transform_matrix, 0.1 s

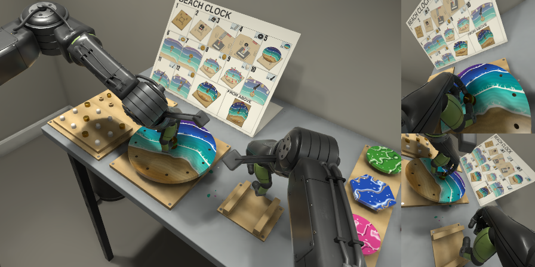R 553 -126 78, 0 0 -100, 50 86 0, 10, tips 17 29 106, 17 65 107, 6 43 74, -10 40 66, -22 39 60. L 491 94 45, 0 0 -100, -77 -64 0, 11, tips 17 -29 105, 17 -66 108, 6 -45 63, -10 -43 56, -22 -42 51. Base. Camera 204 -349 571, 48 56 -68, 79 -61 6
right matrix: -0.863 0.505 -0.001 0.553 0.505 0.863 0.002 -0.126 0.002 0.002 -1.000 0.078; gripper: 0.010; thumb: 0.017 0.029 0.106; index: 0.017 0.065 0.107; middle: 0.006 0.043 0.074; ring: -0.010 0.040 0.066; little: -0.022 0.039 0.060
left matrix: 0.639 -0.769 0.001 0.491 -0.769 -0.639 0.000 0.094 0.001 0.000 -1.000 0.045; gripper: 0.011; thumb: 0.017 -0.029 0.105; index: 0.017 -0.066 0.108; middle: 0.006 -0.045 0.063; ring: -0.010 -0.043 0.056; little: -0.022 -0.042 0.051
base: 0.000 0.000 0.000

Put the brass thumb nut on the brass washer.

right matrix: -0.863 0.505 -0.001 0.553 0.505 0.863 0.003 -0.126 0.003 0.002 -1.000 0.078; thumb: 0.018 0.028 0.106; ring: -0.010 0.040 0.065; little: -0.021 0.039 0.060
left matrix: 0.638 -0.770 -0.005 0.492 -0.770 -0.638 0.002 0.094 -0.005 0.002 -1.000 0.040; gripper: 0.000; thumb: 0.017 -0.033 0.104; index: 0.018 -0.059 0.105; middle: 0.006 -0.045 0.064; ring: -0.010 -0.043 0.057; little: -0.022 -0.042 0.052
